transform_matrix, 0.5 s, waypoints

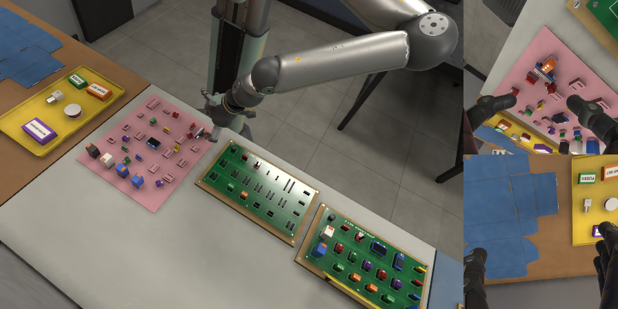R 536 -448 334, 0 0 -100, 0 100 0, 126, tips 0 -75 145, 23 74 147, 0 74 147, -23 74 147. L 358 199 79, -1 -45 -89, 78 55 -29, 55, tips 0 39 137, 23 -100 132, 0 -34 134, -23 -100 131. Base. Camera 795 484 728, -51 -21 -84, -56 82 13
right matrix: -1.000 0.000 -0.002 0.536 0.000 1.000 0.000 -0.448 0.002 0.000 -1.000 0.334; gripper: 0.126; thumb: 0.000 -0.075 0.145; index: 0.023 0.074 0.147; middle: 0.000 0.074 0.147; ring: -0.023 0.074 0.147
left matrix: -0.620 0.785 -0.010 0.358 0.702 0.549 -0.454 0.199 -0.351 -0.288 -0.891 0.079; gripper: 0.055; thumb: 0.000 0.039 0.137; index: 0.023 -0.100 0.132; middle: 0.000 -0.034 0.134; ring: -0.023 -0.100 0.131
base: 0.000 0.000 0.000

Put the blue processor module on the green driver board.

right matrix: -1.000 0.000 -0.002 0.536 0.000 1.000 0.001 -0.448 0.002 0.001 -1.000 0.334
left matrix: -0.041 0.999 -0.015 0.357 0.864 0.027 -0.503 0.176 -0.502 -0.034 -0.864 0.040; gripper: 0.054; thumb: 0.000 0.037 0.134; index: 0.023 -0.102 0.130; ring: -0.023 -0.102 0.129
